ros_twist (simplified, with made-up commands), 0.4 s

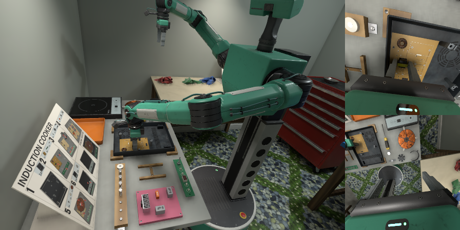R 488 -369 483, 0 0 -100, 0 -100 0, 110. L 662 34 35, -1 0 -100, 0 -100 0, 31. Base. Camera 724 764 661, -27 -82 -50, -96 25 12

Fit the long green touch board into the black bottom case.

right_twist: {linear: {x: 0.000, y: 0.000, z: 0.000}, angular: {x: 0.00, y: 0.00, z: 0.00}}
right_gripper: {position: 0.110}
left_twist: {linear: {x: -0.001, y: 0.004, z: 0.021}, angular: {x: 0.01, y: 0.01, z: -0.02}}
left_gripper: {position: 0.042}
cmd_vel: {linear: {x: 0.000, y: 0.000}, angular: {z: 0.000}}
